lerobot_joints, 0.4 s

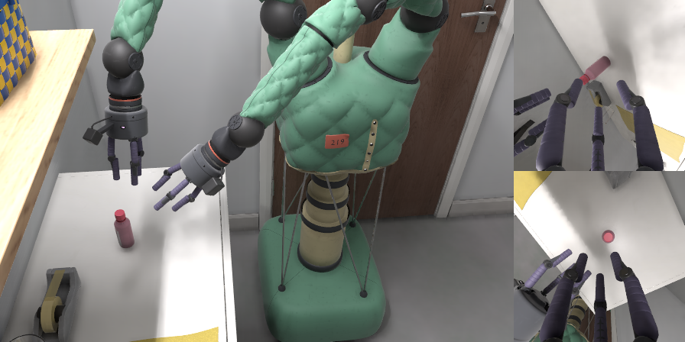R joints 47 -1 31 95 -8 26 139, 394 -555 183, 28 -8 -96, -4 -100 7, 41. L joints -50 62 34 54 75 14 -16, 409 -489 119, 10 -75 -66, -8 65 -75, 59. Torso joints 262. Camera 1192 -362 845, -76 7 -64, 9 100 0
{"right_j1.pos": 47.1, "right_j2.pos": -0.8, "right_j3.pos": 30.7, "right_j4.pos": 94.7, "right_j5.pos": -8.4, "right_j6.pos": 26.3, "right_j7.pos": 138.6, "right_grip.pos": 40, "left_j1.pos": -50.2, "left_j2.pos": 62.1, "left_j3.pos": 34.3, "left_j4.pos": 53.8, "left_j5.pos": 75.2, "left_j6.pos": 13.9, "left_j7.pos": -15.6, "left_grip.pos": 58, "t1.pos": 262.0}

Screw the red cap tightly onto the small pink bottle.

{"right_j1.pos": 49.7, "right_j2.pos": -9.1, "right_j3.pos": 33.7, "right_j4.pos": 103.0, "right_j5.pos": 9.1, "right_j6.pos": 16.3, "right_j7.pos": 120.3, "right_grip.pos": 40, "left_j1.pos": -50.0, "left_j2.pos": 59.1, "left_j3.pos": 34.7, "left_j4.pos": 56.5, "left_j5.pos": 74.4, "left_j6.pos": 14.1, "left_j7.pos": -15.1, "left_grip.pos": 58, "t1.pos": 261.9}
